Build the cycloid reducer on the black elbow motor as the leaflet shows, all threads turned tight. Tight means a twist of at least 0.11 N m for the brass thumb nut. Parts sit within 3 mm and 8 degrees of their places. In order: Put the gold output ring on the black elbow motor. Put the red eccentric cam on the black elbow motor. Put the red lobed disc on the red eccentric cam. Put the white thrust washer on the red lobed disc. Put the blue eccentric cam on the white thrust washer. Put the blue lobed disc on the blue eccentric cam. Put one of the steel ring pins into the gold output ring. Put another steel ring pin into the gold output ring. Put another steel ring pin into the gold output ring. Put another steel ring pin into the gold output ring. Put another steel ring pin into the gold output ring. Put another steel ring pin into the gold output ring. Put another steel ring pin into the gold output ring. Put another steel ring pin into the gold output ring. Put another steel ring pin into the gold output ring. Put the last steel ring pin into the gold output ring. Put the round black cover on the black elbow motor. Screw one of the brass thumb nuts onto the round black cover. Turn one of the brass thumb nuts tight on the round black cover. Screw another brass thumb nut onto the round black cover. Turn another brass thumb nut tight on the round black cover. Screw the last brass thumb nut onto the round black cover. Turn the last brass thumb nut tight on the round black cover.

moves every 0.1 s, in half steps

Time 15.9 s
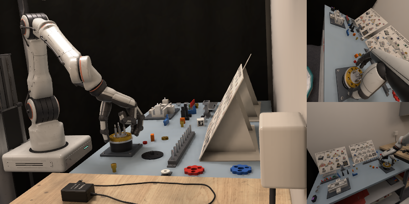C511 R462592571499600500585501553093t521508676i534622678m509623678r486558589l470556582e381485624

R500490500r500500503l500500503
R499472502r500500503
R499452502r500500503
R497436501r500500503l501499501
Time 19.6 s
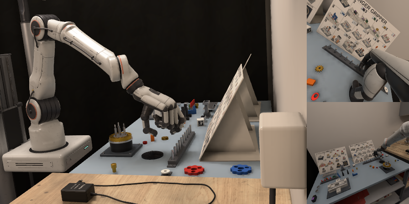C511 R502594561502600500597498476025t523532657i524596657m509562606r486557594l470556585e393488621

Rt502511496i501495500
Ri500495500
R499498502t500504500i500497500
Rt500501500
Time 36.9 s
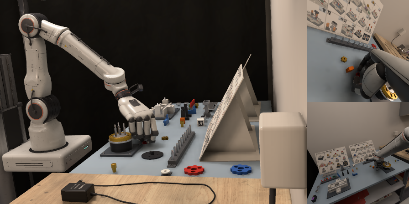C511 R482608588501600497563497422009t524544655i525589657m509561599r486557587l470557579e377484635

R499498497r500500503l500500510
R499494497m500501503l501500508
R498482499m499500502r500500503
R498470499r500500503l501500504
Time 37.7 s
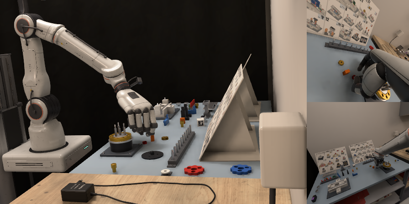C511 R482601588502600497562496422009t524545655i525589657m509561605r486557594l470556589e371484637

Rl500500497
Rl500500498
R500496500500502500500l500500498
R497478501500510500500l500499498
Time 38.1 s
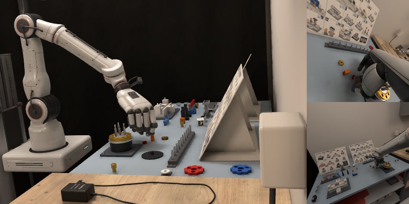C511 R482600588502600497561497421009t524545655i525589657m509561605r486557594l469556586e372484637

R497460501500522500500
R493454506500542500500
R487460510499560502500l501500500
R476470516499572502500
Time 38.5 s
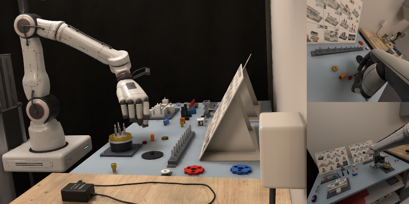C511 R480591590502600497529496404009t524545655i525589657m509561605r486557594l470555585e371484637

R466478523499576502500
R455486529501580503500
R446492534501586503500
R444494535500586504500
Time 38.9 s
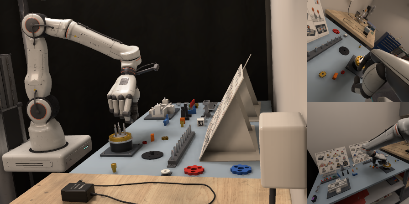C511 R469588596501600496467497406009t524545655i525589657m509561605r486557594l470556585e379484636

R444494535502588505500
R446494534502586505500
R446496534502588505500
R453506528503588503500
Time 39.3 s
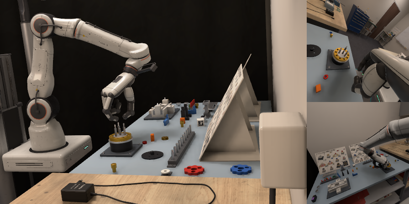C511 R458587604498600497416497446009t524545655i525589657m509561605r486557594l470556585e388486636

R463520521503584503500
R477532512503568503500
R489534504501548503500
R496522500502526501500
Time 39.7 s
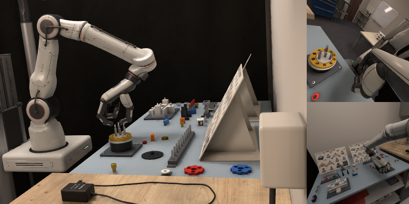C511 R454593606496600498401496488009t524545655i525589657m509561605r486557594l470556585e396487633

hold
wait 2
R498500499
hold
R496500498
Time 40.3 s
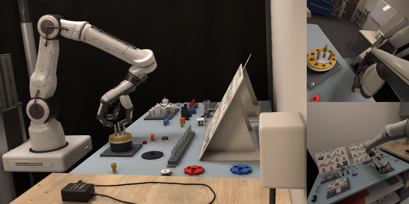C511 R454594606497600500401497489009t524545655i525589657m509561605r486557594l470556585e396488632

hold
R498500499
hold
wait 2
R522500485
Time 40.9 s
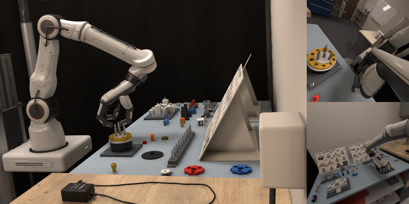C511 R454594606497600500401497489009t524545655i525589657m509561605r486557594l470556585e396488632

R548500468500498500500
R572500453
R585500445500496500500
R591502441500494500500
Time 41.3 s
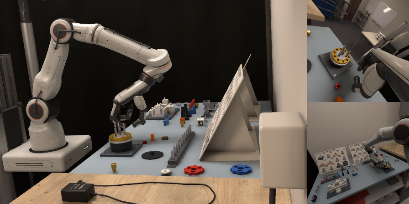C511 R470594595495600500401495487009t524545655i525589657m509561605r486557594l470556585e410493628

R587510444
R560540461
R528568480497498497500
R508564492
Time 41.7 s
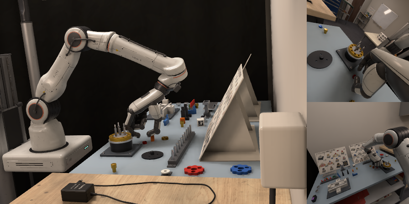C511 R482604588494600500401494486009t524545655i525589657m509561605r486557594l470556585e424502623

R500544500
R497520501
hold
hold
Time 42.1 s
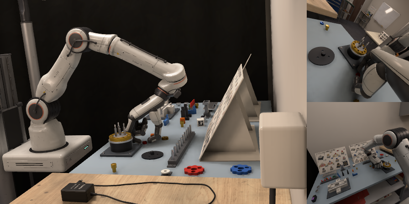C511 R482608588496600499401496485009t524545655i525589657m509561605r486557594l470556585e426503623

hold
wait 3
R499498502
hold
hold
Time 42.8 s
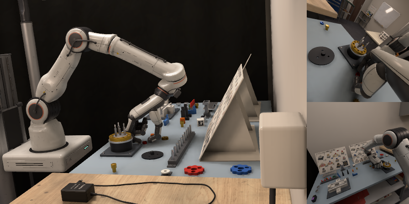C511 R482608588496600499401496485009t524545655i525589657m509561605r486557594l470556585e426503623

hold
Rt500505500i501495500
hold
Ri501494500
Rt500503500i500494500
